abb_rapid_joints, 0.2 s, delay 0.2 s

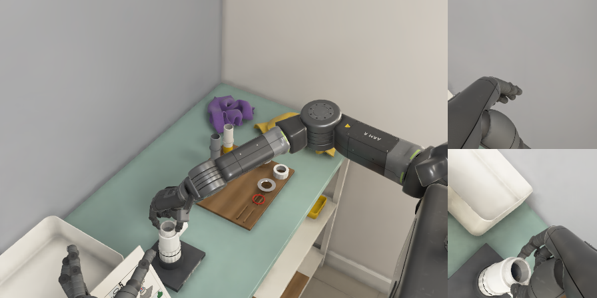R joints 88 20 -100 76 58 -57 61, 612 -56 155, 0 0 -100, 99 12 0, 20, tips 10 22 124, 19 69 126, 6 45 63, -10 42 56, -22 41 51. L joints 30 38 16 120 69 -54 88, 484 280 520, 42 -89 17, -90 -43 -1, 96, tips 15 12 123, 21 -106 124, 4 -106 125, -13 -107 122, -28 -104 102. Torso joints 365. Base. Camera 139 614 1142, 32 -68 -66, -90 -44 2
T_ROB_R: MoveAbsJ [87.6,20.5,-99.7,76.0,57.6,-57.2,61.3], vmax, fine, tool0;
T_ROB_R: g_MoveTo 19.9;
T_ROB_R: Set_thumb [10.4,22.1,123.9];
T_ROB_R: Set_index [18.8,69.0,125.7];
T_ROB_R: Set_middle [6.4,45.0,63.2];
T_ROB_R: Set_ring [-10.2,41.7,56.4];
T_ROB_R: Set_little [-21.6,40.9,51.4];
T_ROB_L: MoveAbsJ [29.5,37.7,16.0,119.9,68.9,-54.0,87.5], vmax, fine, tool0;
T_ROB_L: g_MoveTo 96.0;
T_ROB_L: Set_thumb [15.0,12.0,123.1];
T_ROB_L: Set_index [21.1,-105.6,124.2];
T_ROB_L: Set_middle [4.0,-106.2,125.3];
T_ROB_L: Set_ring [-12.6,-106.9,121.5];
T_ROB_L: Set_little [-28.1,-104.4,102.2];
Set_torso [364.7];
Set_base [0.0,0.0,0.0];

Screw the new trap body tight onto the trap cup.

T_ROB_R: MoveAbsJ [89.0,19.2,-101.0,76.0,57.1,-60.2,67.5], vmax, fine, tool0;
T_ROB_R: g_MoveTo 4.6;
T_ROB_R: Set_thumb [24.4,54.1,112.9];
T_ROB_R: Set_index [19.8,38.0,113.7];
T_ROB_R: Set_middle [6.5,45.0,63.1];
T_ROB_R: Set_ring [-10.2,43.7,55.4];
T_ROB_R: Set_little [-21.3,41.0,51.2];
T_ROB_L: MoveAbsJ [30.2,38.0,15.9,119.8,68.8,-54.3,88.0], vmax, fine, tool0;
Set_torso [361.2];
